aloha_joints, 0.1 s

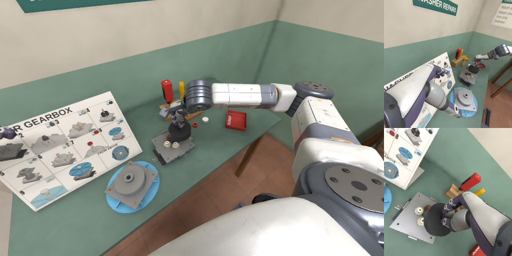R joints 73 57 -76 125 49 -77 64, 510 -185 164, 0 0 -100, 100 10 0, 7, tips 15 35 124, 24 57 125, 6 59 125, -10 41 57, -21 40 52. L joints 48 71 -28 99 127 -73 7, 479 280 328, -32 -66 -68, -87 49 -7, 96, tips 15 12 123, 21 -106 124, 4 -106 125, -13 -107 122, -28 -104 102. Torso joints 690. Base. Head -28 48. Camera 120 -36 600, 59 -31 -74, -47 -88 0
[0.829, 1.248, -0.492, 1.727, 2.216, -1.280, 0.116, 1.00, 0.015, 0.012, 0.123, 0.021, -0.106, 0.124, 0.004, -0.106, 0.125, -0.013, -0.107, 0.122, -0.028, -0.104, 0.102, 1.270, 0.988, -1.330, 2.188, 0.856, -1.349, 1.118, 0.08, 0.015, 0.035, 0.124, 0.024, 0.057, 0.125, 0.006, 0.059, 0.125, -0.010, 0.041, 0.057, -0.021, 0.040, 0.052, 0.690, 0.000, 0.000, 0.000, -0.489, 0.840]

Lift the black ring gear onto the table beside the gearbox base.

[0.829, 1.248, -0.491, 1.727, 2.217, -1.280, 0.115, 1.00, 0.015, 0.012, 0.123, 0.021, -0.106, 0.124, 0.004, -0.106, 0.125, -0.013, -0.107, 0.122, -0.028, -0.104, 0.102, 1.227, 1.119, -1.311, 2.216, 0.835, -1.335, 1.165, 0.00, 0.016, 0.048, 0.120, 0.023, 0.050, 0.123, 0.006, 0.053, 0.123, -0.010, 0.041, 0.057, -0.021, 0.041, 0.051, 0.690, 0.000, 0.000, 0.000, -0.487, 0.840]
